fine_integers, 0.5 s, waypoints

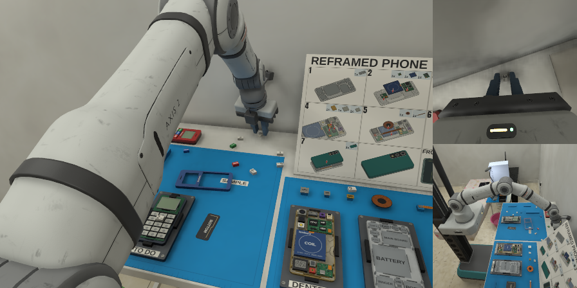R 839 -25 19, 37 -8 -93, -23 -97 -1, 21. Camera 0 -168 518, 80 27 -54, 29 -96 -6
83860,-2468,1926,30261,-3542,5944,2105

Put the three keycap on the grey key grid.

83930,-2464,1608,30261,-3544,5951,905
